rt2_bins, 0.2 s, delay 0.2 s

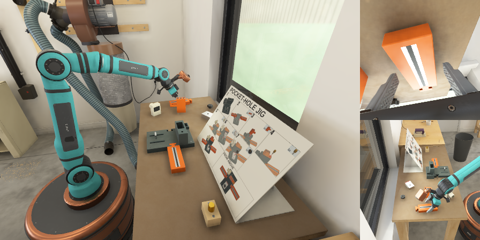R 663 390 31, 49 13 -86, -25 97 0, 80. Camera 684 -712 512, -2 86 -50, 100 0 -4

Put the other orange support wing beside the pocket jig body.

0 128 128 128 128 128 128 69
